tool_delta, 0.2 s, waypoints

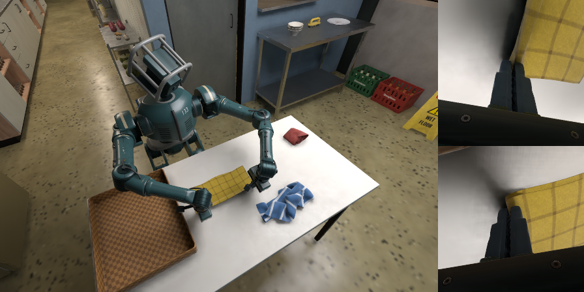R -116 874 431, -15 95 26, -44 -30 85, 2. L 135 873 562, -15 95 27, -45 -31 84, 2. Base. Camera 1700, -3 72 69, 100 4 0

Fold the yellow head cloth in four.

R500496502500500500503 L499496503500500500503 B500500500
